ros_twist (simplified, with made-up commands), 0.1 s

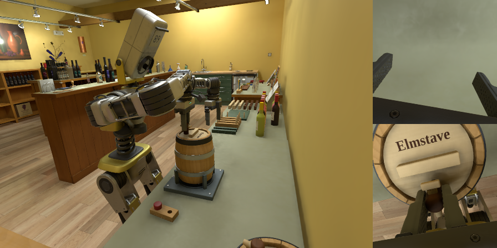R 290 -5 266, -2 0 -100, -3 -100 0, 20. L 330 311 202, 0 0 -100, 26 97 0, 110. Base. Camera 618 -791 554, -36 88 -31, 93 37 -5

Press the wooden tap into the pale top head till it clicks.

right_twist: {linear: {x: 0.000, y: 0.000, z: 0.005}, angular: {x: 0.00, y: 0.00, z: 0.00}}
right_gripper: {position: 0.000}
left_twist: {linear: {x: 0.000, y: 0.000, z: 0.000}, angular: {x: 0.00, y: 0.00, z: 0.00}}
left_gripper: {position: 0.110}
cmd_vel: {linear: {x: 0.000, y: 0.000}, angular: {z: 0.00}}
